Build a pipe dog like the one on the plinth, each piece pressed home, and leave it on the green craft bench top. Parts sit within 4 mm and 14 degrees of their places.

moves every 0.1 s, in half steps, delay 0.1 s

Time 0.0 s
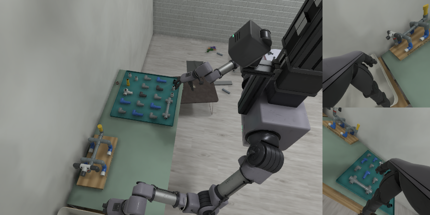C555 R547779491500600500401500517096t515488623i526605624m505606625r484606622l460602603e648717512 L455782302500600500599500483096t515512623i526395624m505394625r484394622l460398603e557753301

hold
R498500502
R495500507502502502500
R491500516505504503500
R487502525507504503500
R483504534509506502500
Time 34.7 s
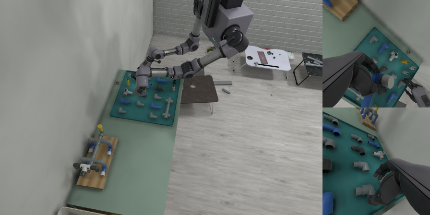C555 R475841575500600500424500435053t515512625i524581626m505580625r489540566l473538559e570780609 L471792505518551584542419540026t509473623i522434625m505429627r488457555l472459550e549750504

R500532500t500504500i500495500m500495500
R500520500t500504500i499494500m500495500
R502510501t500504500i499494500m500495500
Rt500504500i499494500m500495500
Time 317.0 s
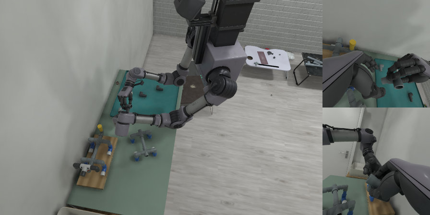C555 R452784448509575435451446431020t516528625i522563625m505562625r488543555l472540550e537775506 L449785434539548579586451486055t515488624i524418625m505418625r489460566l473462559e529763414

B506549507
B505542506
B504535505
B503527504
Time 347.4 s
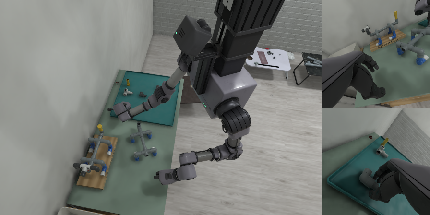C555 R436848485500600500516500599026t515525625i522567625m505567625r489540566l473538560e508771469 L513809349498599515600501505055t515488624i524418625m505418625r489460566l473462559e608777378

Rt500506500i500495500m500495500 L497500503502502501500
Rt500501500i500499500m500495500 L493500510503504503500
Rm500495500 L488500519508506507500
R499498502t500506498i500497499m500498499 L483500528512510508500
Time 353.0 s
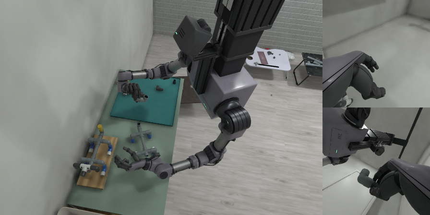C555 R470734430527494404533407515014t516531624i522561625m505560624r488543556l472540551e513766512 L455757361423466554543534584055t515488624i524418625m505418625r489460566l473462559e580780371

R420546407476550503500t501519494m500491496
R428548397479550502500i499490497
R443548389483546501500
R458542388487540500500
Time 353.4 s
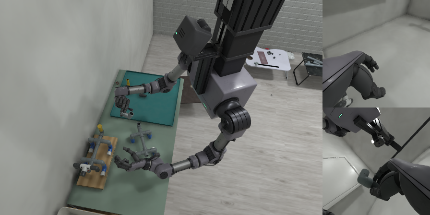C555 R451743411491474404542411520014t515531624i522561625m505560625r488543556l472540551e513773488 L455757361423466554543534584055t515488624i524418625m505418625r489460566l473462559e580780371

R476526425494526498500
R492510472499510497500
R499504502
Rt502514496i500494498m500494497
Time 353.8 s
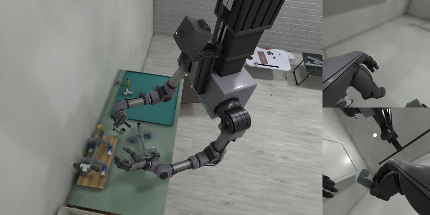C555 R445748395473468409545412518014t515531624i522561625m505560625r488543556l472540551e513773473 L455757361423466554543534584055t515488624i524418625m505418625r489460566l473462559e580780371

R499502491502502501500
R496512448498512499500
R493522403496522499500
R499522391496522499500
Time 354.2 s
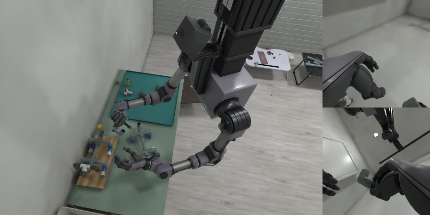C555 R444750391470468410545412516015t515531624i522561625m505561625r488543556l472540551e513773470 L455757361423466554543534584055t515488624i524418625m505418625r489460566l473462559e580780371

R505516407498518499500t501516495i499492497m500493497
R506510443500512500500t502518495i499491497m500492497
R505506466t502520493m500491496
R503502484500502500500t502517495i499492498m500492497
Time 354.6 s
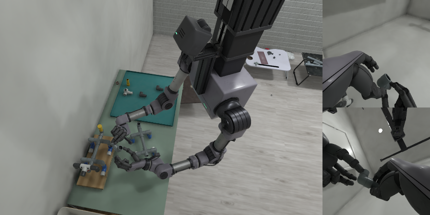C555 R444753371457466416547413512014t515531624i522561625m505561625r488543556l472540551e514770454 L455757361423466554543534584055t515488624i524418625m505418625r489460566l473462559e580780371

Rt502513496i500493498m500493497
hold
hold
hold
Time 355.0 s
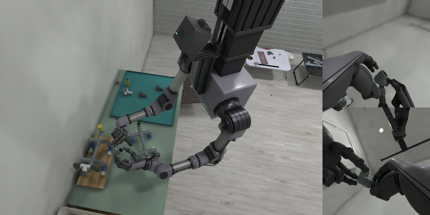C555 R445753370457466416547413511015t515531624i522561625m505561625r488543556l472540551e514770454 L455757361423466554543534583055t515488624i524418625m505418625r489460566l473462559e580780371

L497498501t500497500i500502500m500501500
L492498504502504501500t500494500i500505500m500505500
L485496508501508503500
L480494510501510504500t500496500i500505500m500505500
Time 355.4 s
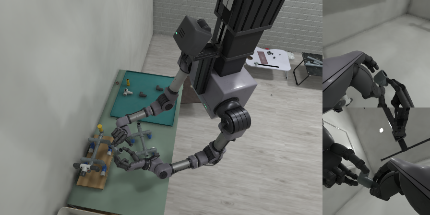C555 R445753370457466416547413511015t515531624i522561625m505561625r488543556l472540551e514770454 L454757362424465555545533583049t515485624i523421625m505421625r489460566l473462559e579780372

L478492510503510505500t500496500i500505500m500505500
L480494510503510503500m500505500
L485496508501508503500t500497500i500504500m500505500
L490498505501506503500t500497500i500504500m500505500
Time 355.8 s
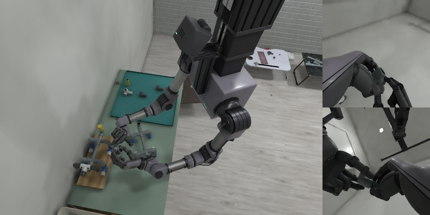C555 R445753370457466416547413511015t515531624i522561625m505561625r488543556l472540551e514770454 L449755364430462560550534580038t515480624i523427625m505428625r489460566l473462559e573779371

Lt500497500i500504500m500505500
Lt500497500i500504500m500505500
L500500500t500497500i500504500m500505500
Lt500496500i500504500m500505500
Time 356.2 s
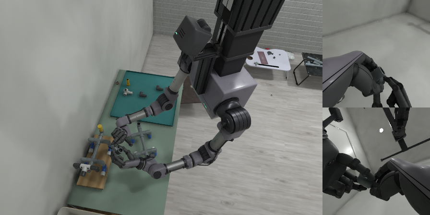C555 R445753370457466416547413511015t515531624i522561625m505561625r488543556l472540551e514770454 L449755364431461561551534579030t515477624i522431625m505433625r489460566l473462559e572779371

Li500504500m500505500
Lt500496500i500504500m500505500
Lt500501500i500504500m500499500
Li500504500
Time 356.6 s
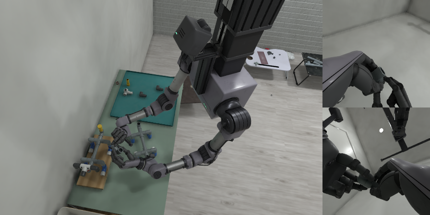C555 R445753370457466416547413511015t515531624i522561625m505561625r488543556l472540551e514770454 L449755364431461561551534579024t515475624i522436625m505436626r489460566l473462559e572779371

Lt500499500i500499500m500502499
Lt501491498i500502499m500506498r500500499
Lt501487498i500504499m500508498r500500497l500500497
Lt501490498i500504499m500506498
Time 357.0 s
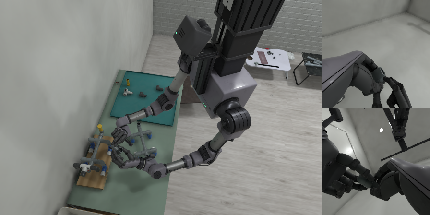C555 R445753370457466416547413511015t515531624i522561625m505561625r488543556l472540551e514770454 L449755364431461561551534579022t515474624i522437625m505437625r489460565l473462559e572779371

Rt500513496m500494498 Lt500489498i500505499m500507498r500500497
Lt501488497m500508497r500500497l500500498
Rt500510497i500495498m500496498 Lt501486497i500506498l500500498
R499500497t501503499i500498499m500498499 Lt501486496r500500497l500500498
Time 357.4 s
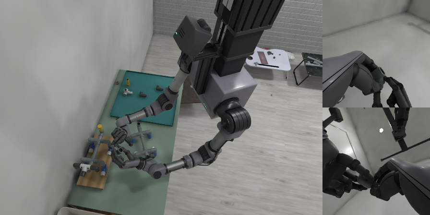C555 R445753370457466416547413511015t515531624i522561625m505561625r488543556l472540551e514770454 L449755364431461561551534579021t515473624i522437625m505437626r489460562l473462556e572779371

Rt501500500i500501500m500500499 Lt501485496m500509496r500500497l500499498
Rt501499500 Ll500499498
R499500502t500499500i500501500m500501500 Li499507498r500499497l500499498
R501500503t500499500i500501500m500501500 Lt501485496l500499498
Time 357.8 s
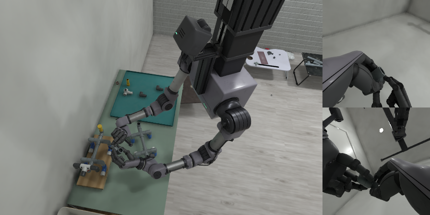C555 R444753370457466416547413511018t515529625i522563625m505562625r488543556l472540551e513770453 L449755364431461561551534579021t515473624i522437625m505437625r488460558l473461553e572779371

R503502505t500497500i500503500m500503500 Lt501484496
R506508513t500494500i501507500m500507500r500499503l500499502 L501502503498500499500m500510496r500499499l500499499
R510514526501500498500t500492500i501509500m500510500r500499505l500499504 L503506503496502501500l500499499
R515526545505496491500t500490500i501511500m500511501r500499506l500499504 L506514508494506500500t502483495r500499499
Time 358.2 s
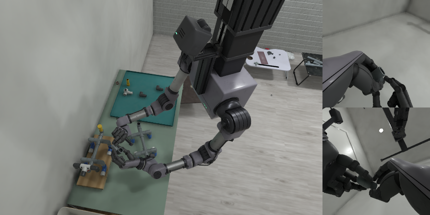C555 R445754372457466416547412511027t515525625i522567625m505567625r488542557l472539551e514770455 L449755365431462562551535579021t515473624i522437625m505437625r488458556l472460551e572779371

R519538559507490485500t500489500i501511500m500512501r500499506l500499505 L511524512491508501500
R522554576509484478500t500490500i501510500m500509500r500499505l500499505 L517536518487512502500t502482495i499508498
R526564588512478470500t500494500m500506500r500499504 L522548522483516501500
R530568596513472460500 L529556526479520500500m500511495
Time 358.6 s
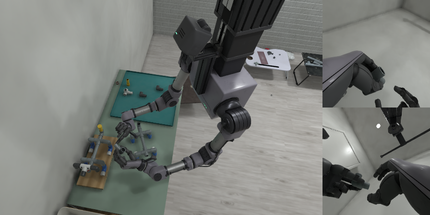C555 R450766388462480410530405509053t515513625i524581625m505581625r489541565l473538558e524777470 L453763369438468571558543570020t515473624i522437625m505437625r488457556l472459551e573779369

R532564596513470454500 L534558526479522500500t501481494i499508497
R535558595514470450500l500500501 L536558524481524500500
R540552592514470450500 L537558522482524498500
R545544590513470447500 L539562517485524495500
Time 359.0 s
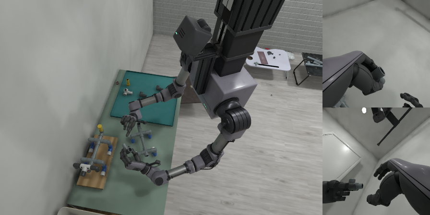C555 R457778406477498403498400502055t515512625i524582625m505582625r489540566l473538559e531779485 L460775374449478583567550555020t515473624i522438625m505437625r488457556l472459551e575779366

R547538584511470447500 L539564510488522492500
R549530577509472446500 L536564505492518487500
R546524572509474446500 L533564502495514484500
R538530567509476444500 L532570498498512479500
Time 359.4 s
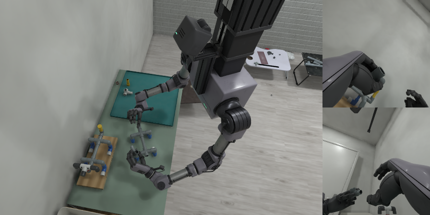C555 R468787424501511401460409490055t515512625i524582625m505582625r489540566l473538560e540776505 L468789376461488591578549540020t515473624i522438625m505437625r488457556l472459551e576779363

R523540560508480444500 L529570495502510475500
R504556554508484444500 L528568490502508473500
R490574551508488442500 L531570489503508472500
R476586549508492442500 L535568490503508472500
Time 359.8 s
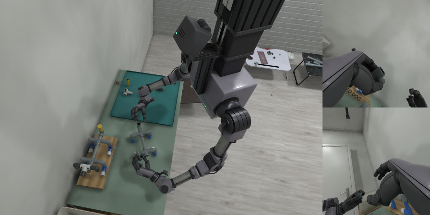C555 R473797437520513403428434476055t515512625i524582625m505582625r489540566l473538560e543771517 L475804375466493594588533535020t515473624i522438625m505437625r488457556l472459551e579779360

R468592547508496442500 L535566490502506473500
R471592545506498441500 L537564489502506473500
R478586543506500443500 L537560491502506473500
R484572537506500449500 L534552492503506478500
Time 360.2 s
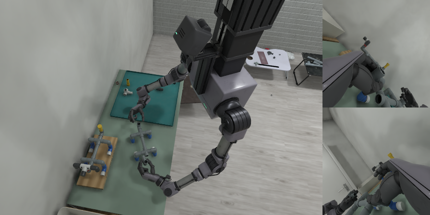C555 R467819449528505404407477472055t515512625i524582625m505582625r489540566l473538560e535772514 L484820373470498595595511530020t515473624i522438625m505437625r488457556l472459551e582779358

R491552529504500461500 L527540494502504482500
R494534519502502473500 L519526493500502487500
R497522510501502484500 L514516496501502492500
R499510504
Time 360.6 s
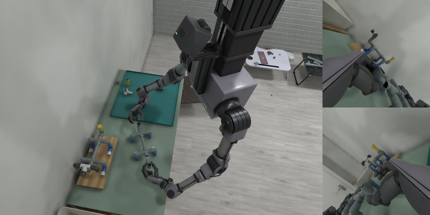C555 R465827453528500404404499472055t515512625i524582625m505582625r489540566l473538560e531772512 L489827372472500596596500528020t515473624i522438625m505437625r488457556l472459551e584779357

hold
hold
hold
R501500496t500502500i500498500m500498500 L499500502
R503500490t500505500i500495500m500495500 L497500503
